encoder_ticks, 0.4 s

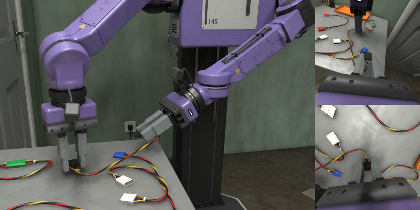R joints 103 4 -43 68 -144 64 -90, 536 -506 828, 0 0 -100, 31 -95 0, 23. L joints 80 -23 55 54 11 -4 91, 449 -344 845, 14 -85 -50, -99 -17 0, 22. Torso joints 757. Camera 1122 -460 1115, -94 20 -28, 21 98 1
3224,2098,1555,2825,414,2771,1022,23,2962,1786,2676,2659,2172,2001,3084,22,757

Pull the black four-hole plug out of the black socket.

3198,2106,1558,2802,425,2765,1008,0,2963,1786,2676,2659,2172,2001,3084,0,758
